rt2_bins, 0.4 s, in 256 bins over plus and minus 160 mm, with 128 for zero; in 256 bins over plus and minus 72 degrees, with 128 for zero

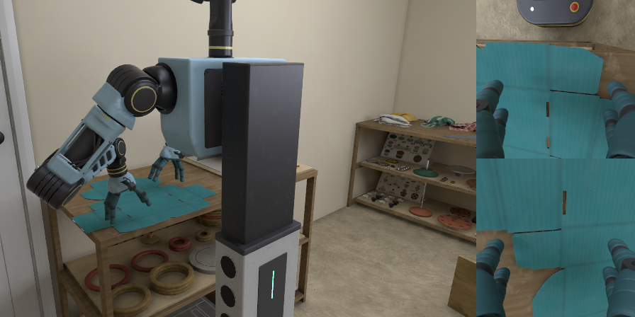R 551 -132 54, 0 23 -97, 1 97 23, 112, tips 19 -65 132, 19 66 131, -19 66 131, -19 -64 131. L 366 131 52, 0 -19 -98, 0 98 -19, 112, tips 19 65 131, 19 -66 131, -19 -66 131, -19 66 131. Base. Camera -687 622 565, 70 -65 -28, -68 -73 2

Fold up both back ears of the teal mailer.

0 130 112 138 149 127 127 0 128 128 128 128 128 128 128 128 128 128 128 128 202 138 137 113 128 127 0 128 129 128 128 128 128 128 128 128 128 128 128 128 128 128
